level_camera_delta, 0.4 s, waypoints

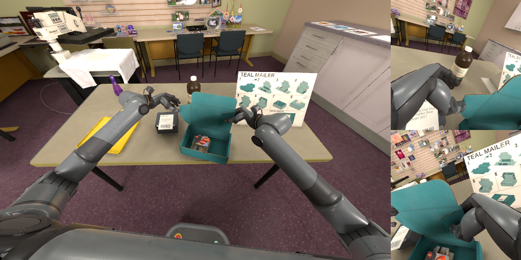R 148 430 452, -79 57 22, 32 8 94, 2, tips 17 33 122, 24 52 123, 6 53 124, -13 56 120. L -95 419 531, 80 59 1, 6 -7 -100, 43, tips 17 -16 123, 26 -76 125, 6 -75 124, -15 -74 121. Base. Head 6 49. Camera 1309, 0 75 66, 100 0 0

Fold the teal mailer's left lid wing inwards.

R499507501499500500498t502520492i499485493m500492496r500498500 L491512539500464503503t500500500i500498500m500497500r500496500 E499500
